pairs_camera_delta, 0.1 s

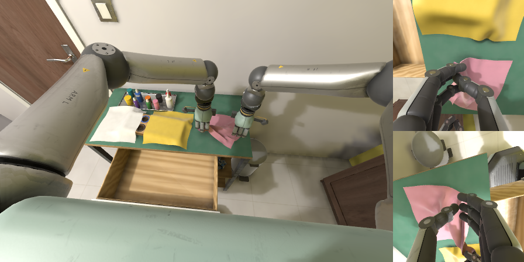R 208 4 732, 0 56 83, -27 79 -54, 0, tips 0 -8 144, 23 7 146, 0 9 147, -23 7 147. L 33 -22 745, 1 56 83, 16 -82 56, 0, tips 0 -2 141, 23 5 141, 0 -16 149, -23 6 141. Base. Head 5 56. Camera 1490, 0 -56 -83

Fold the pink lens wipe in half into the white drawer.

R: position x=-3 y=+1 z=+3 rotation rx=-0.1 ry=+2.1 rz=+2.8 grip=+3 thumb thumb_x=+0 thumb_y=-4 thumb_z=+1 index index_x=+0 index_y=+3 index_z=+0 middle middle_x=+0 middle_y=+2 middle_z=-1 ring ring_x=+0 ring_y=+2 ring_z=+0 | L: position x=+0 y=+2 z=+1 thumb thumb_x=+0 thumb_y=-14 thumb_z=-9 index index_x=+0 index_y=+0 index_z=+0 middle middle_x=+0 middle_y=+23 middle_z=-9 ring ring_x=+0 ring_y=+1 ring_z=+0 | base forward=+0 left=+0 turn_left=+0.0
